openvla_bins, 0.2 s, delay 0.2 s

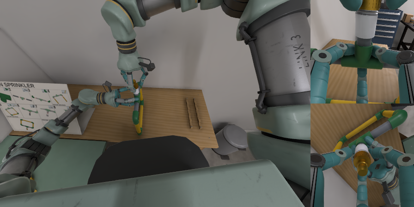R -90 -82 456, 0 63 77, -88 37 -30, 39, tips 0 -28 147, 24 14 146, -24 13 147. L -95 -30 526, 100 -2 6, 6 32 -94, 29, tips 0 23 146, 20 -8 146, -20 -12 145. Base. Head -7 53. Camera 603, 0 -60 -80

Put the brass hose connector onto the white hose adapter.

128 128 128 129 79 67 70 128 128 128 128 128 128 128 128 128 128 128 128 128 128 128 26 128 128 128 128 128 128 128 128 128 128 128 128 128 128
